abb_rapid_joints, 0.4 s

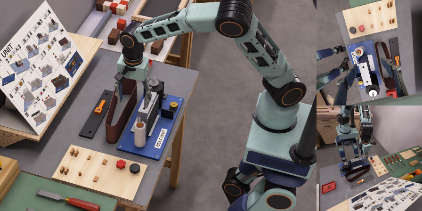R joints -36 32 -37 100 22 55 78, 517 68 187, 0 0 -100, 100 5 0, 84. Torso joints 404. Base. Camera 96 1234 1400, 19 -68 -71, -95 -30 3
MoveAbsJ [-36.0,31.6,-36.9,100.5,22.2,55.4,77.6], vmax, fine, tool0;
g_MoveTo 84.0;
Set_torso [404.3];
Set_base [0.0,0.0,0.0];

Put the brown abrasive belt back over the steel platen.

MoveAbsJ [-23.2,42.6,-33.2,88.8,26.3,56.5,68.1], vmax, fine, tool0;
Set_base [-0.1,-0.1,0.0];
